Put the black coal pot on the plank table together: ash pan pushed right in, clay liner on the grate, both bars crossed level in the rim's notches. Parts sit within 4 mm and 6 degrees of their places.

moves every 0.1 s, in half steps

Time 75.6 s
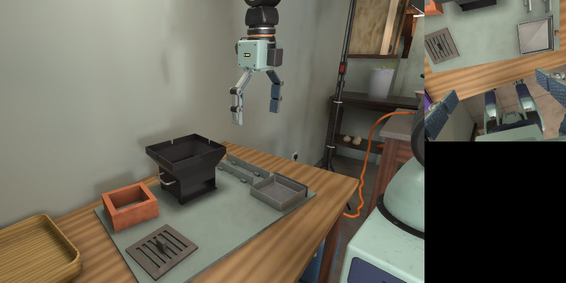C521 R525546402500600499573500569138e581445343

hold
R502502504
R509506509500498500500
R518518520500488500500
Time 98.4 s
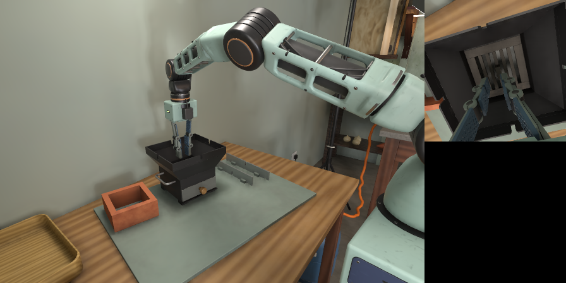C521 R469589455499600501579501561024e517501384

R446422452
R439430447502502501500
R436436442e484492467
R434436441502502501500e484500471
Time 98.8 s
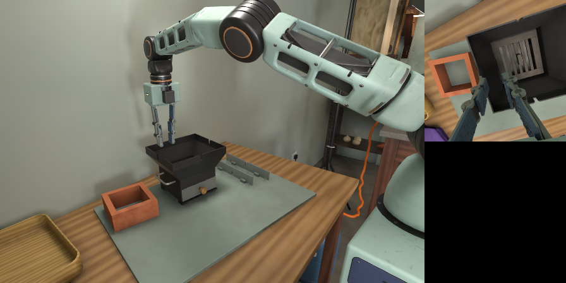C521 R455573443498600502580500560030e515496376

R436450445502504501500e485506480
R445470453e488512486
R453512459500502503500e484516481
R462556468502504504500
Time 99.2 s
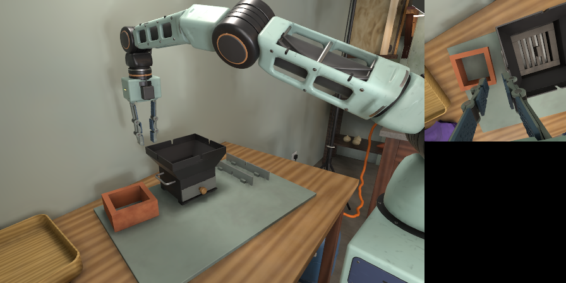C521 R445569434497600503581500558030e512499372

R475588477
R485600487500502503500
R492604494502502504500
R495602497
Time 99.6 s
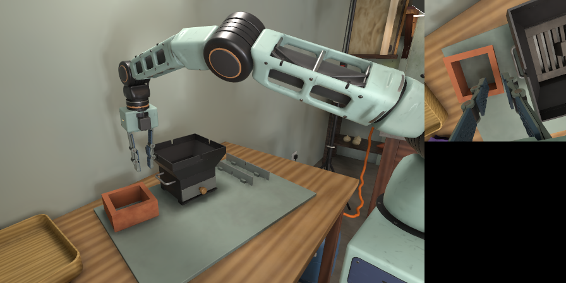C521 R441593430495600505583501556030e508504368

R497586498502502501500
R497564500
R500536500
R502516501
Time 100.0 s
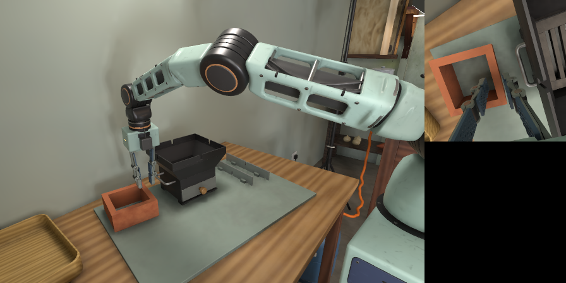C521 R441605430495600505583501556030e506510369

R500504500
hold
hold
hold
R499506502502500501496
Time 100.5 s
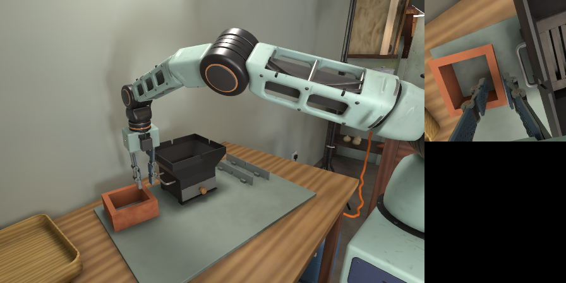C521 R441605430495600505583501556030e506510369

R500516503
R502532501
R499544502
R500536500
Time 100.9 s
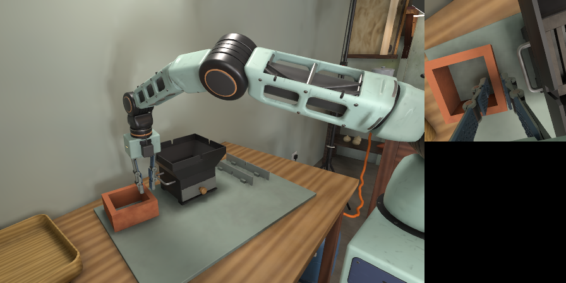C521 R441612430495600506583501556026e505513369

R500520500502502501500
hold
hold
hold
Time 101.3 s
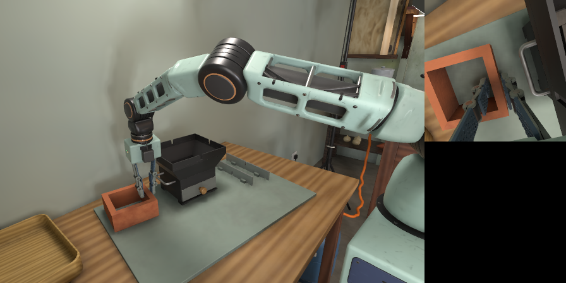C521 R441614430494600506584501555026e505514369

R500500500500500500474
hold
hold
hold
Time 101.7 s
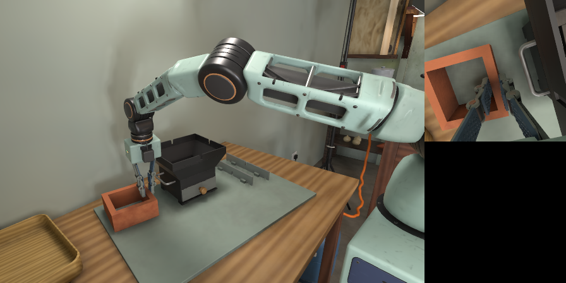C521 R441614430494600507584501555017e505514369

hold
hold
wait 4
R499502502
hold
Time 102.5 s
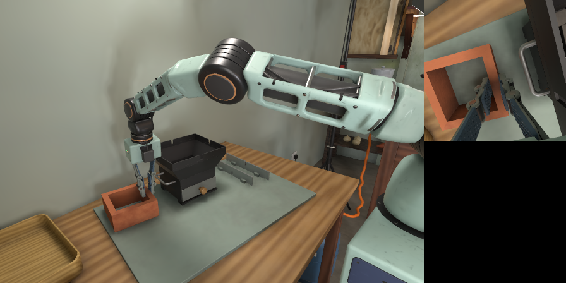C521 R441614430494600507584501555016e505514369

hold
R497494500
R497480500
R499448502e503478492
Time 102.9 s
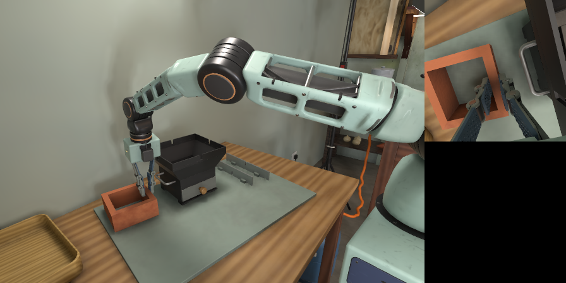C521 R441613430496600507584500555017e505514369

R500414503499498502500e509460491
R500394503
R502382504498498506500
R505378506497498505500
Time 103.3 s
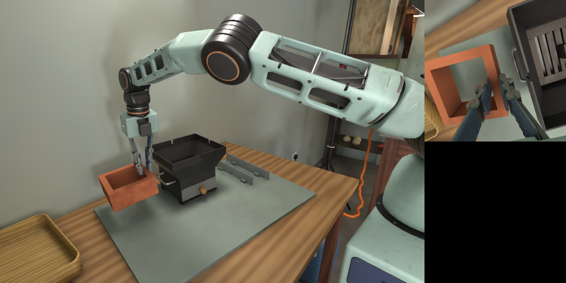C521 R441591431495600507582500557017e507505367

R509382509495498507500
R512388511
R515390513498500506500
R523392519498498506500
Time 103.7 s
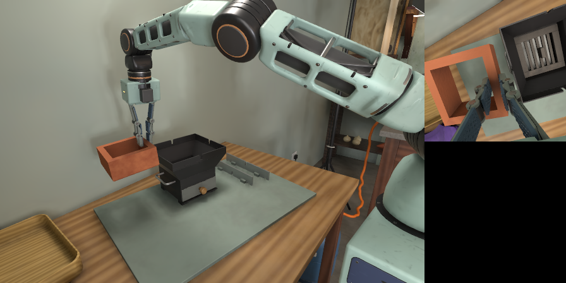C521 R443570433494600505582502558017e512496369

R532398528
R545424537497498505500
R556454545497498505500e526474519
R568486556497498505500e526476516
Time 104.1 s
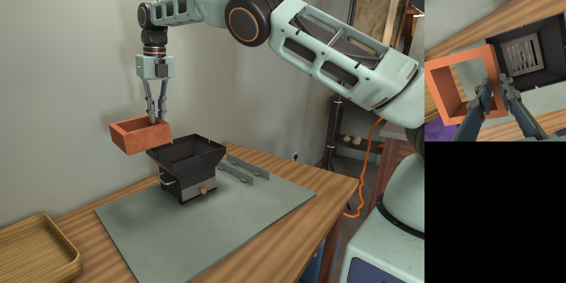C521 R454555443492600504580505560017e518489374

R575506563e528476522
R581518565498498503500
R581520562497498505500
R579522561
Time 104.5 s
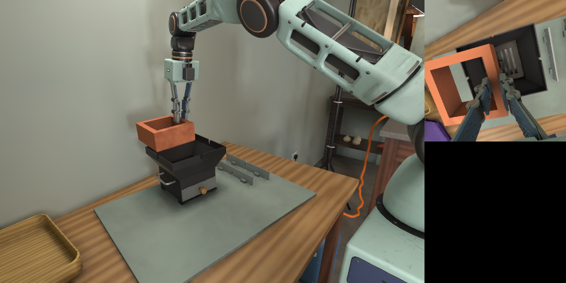C521 R469559455491600503579506561017e524485379

R576528559498498503500
R561544548498498503500
R545558537497498505500
R524562517
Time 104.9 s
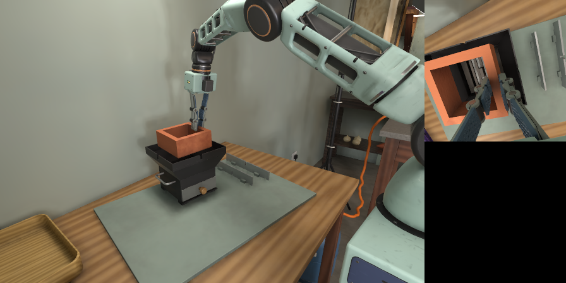C521 R484572467489599502578507562017e528487386

R509556504
R500534497e490516503
R500512497e493512503
R501498498e502502504
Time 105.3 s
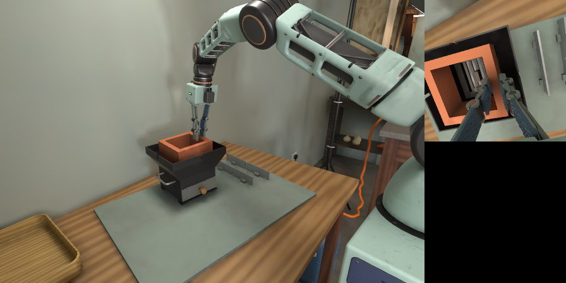C521 R484580467490599502578507562017e526491387

Re505498503
hold
R500492497497500505500
hold
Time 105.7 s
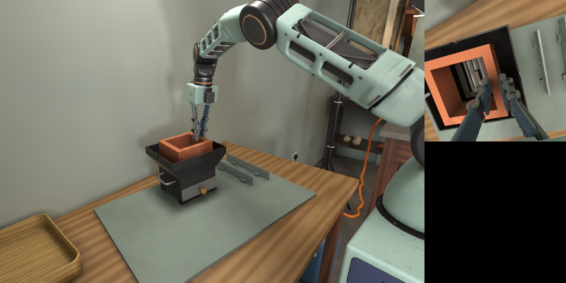C521 R484580467489599502578507562017e526491387

R501494498
R501504498497500505500
R501516498495500507500
R501528498495498507500
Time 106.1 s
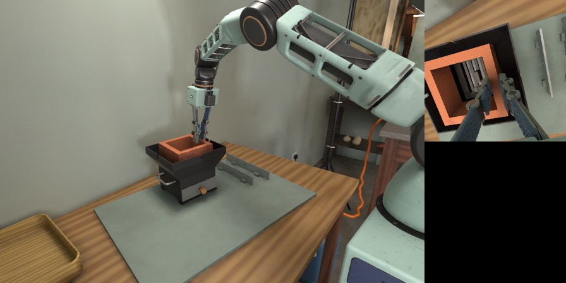C521 R484583467487599500578510562017e526491388

R501536498495498507500
R501536498
R503530500497500505500
R500524497
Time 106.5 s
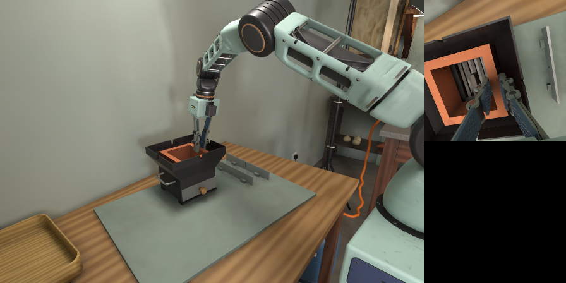C521 R484592467486599499577512562017e526495390

R501520498
R501512498
R501506498
hold
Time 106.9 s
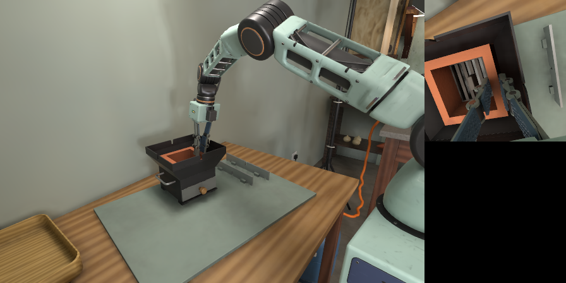C521 R484595467486599499577512562017e525496391

hold
R501494498
hold
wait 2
R500500500500500500510
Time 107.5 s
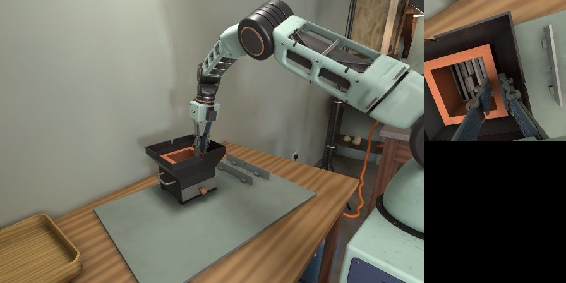C521 R484595467486599499577511562017e525496391

R500500500500500500507
hold
hold
R501498498
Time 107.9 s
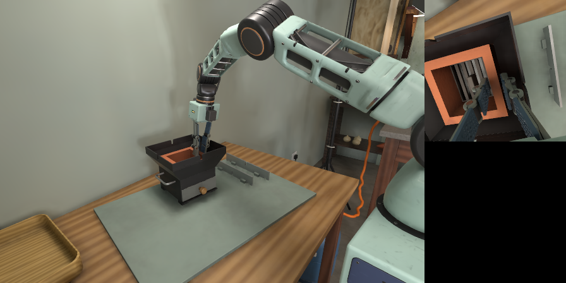C521 R484595467486599500577511562024e525496391

R500490497
R500470500
R502440501502500501500
R509420504504500501500
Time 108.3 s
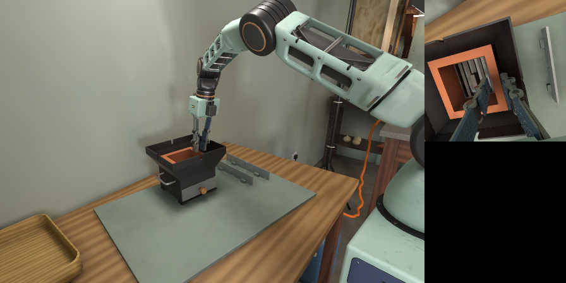C521 R484591467486599500577511562024e527493389

R528424512507500500500
R547450526507500500504
R569488541507502500500
R583522549507502500500e523494516
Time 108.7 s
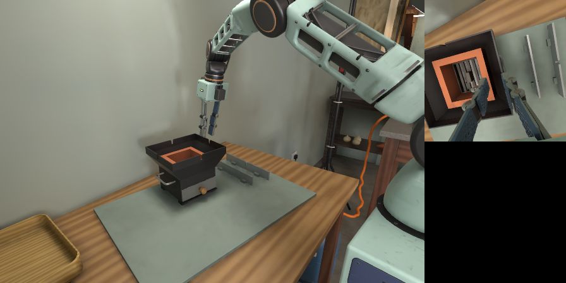C521 R493578472485599506578508563028e532485388

R584546547507500500500e520504524
R580556547507500500500e521510529
R578562546507500500500e520516534
R578566543507500500500
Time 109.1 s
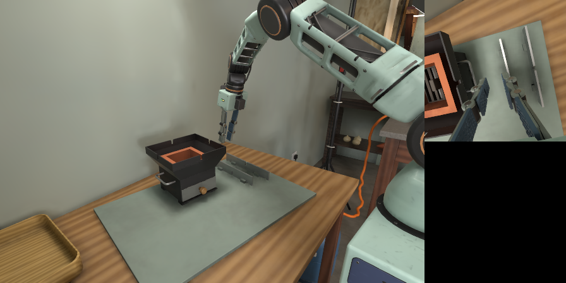C521 R511589483484598511578505563028e536487395

R575566543507500500500
R573564542507502500500
R570564540507502500500
R557558533
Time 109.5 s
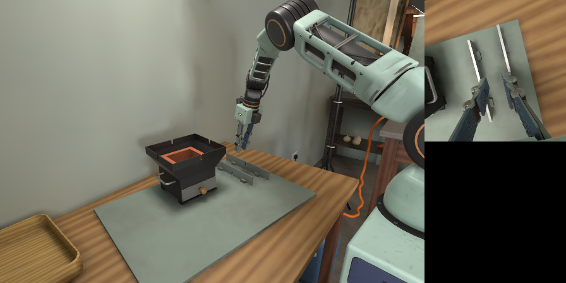C521 R527604492484597516578503562028e542493404

R538546522503500500500
R519532511503500500500
R505518503503500500500
R502510501
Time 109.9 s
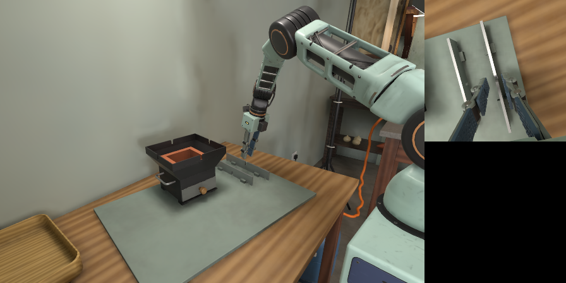C521 R532611495484597517578502563028e545498408

R500504500
hold
hold
hold
R500504500
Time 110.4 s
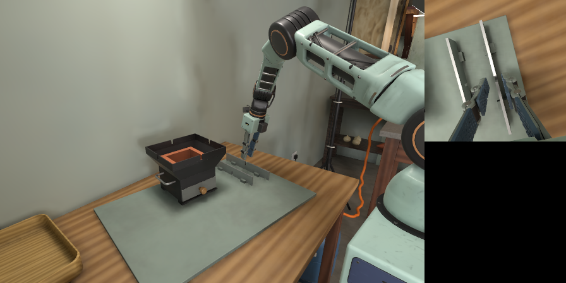C521 R532612495484597518578501562028e545498408

R499512502
R499528502
R499540502
R500542503
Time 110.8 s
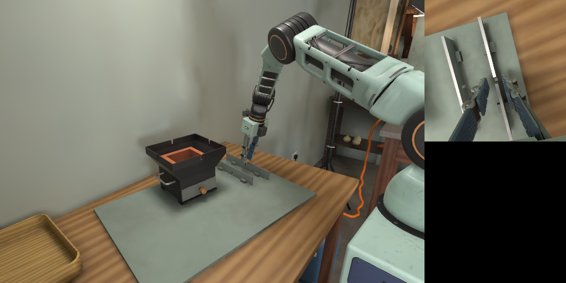C521 R532616495484597517578501562028e545501409

R499536502e495522504
R498522499502500501500
R498510499
hold
